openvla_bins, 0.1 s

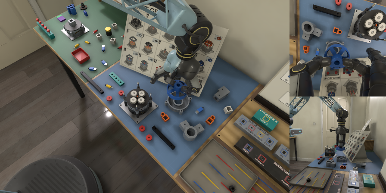R 127 -38 742, 1 54 84, -80 -50 33, 26, tips 0 -28 157, 30 95 176, 0 21 160, -30 103 174. Camera 746, -2 -52 -86

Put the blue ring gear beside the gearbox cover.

130 133 136 127 128 126 19 128 128 128 128 128 128 128 128 128 128 128 128
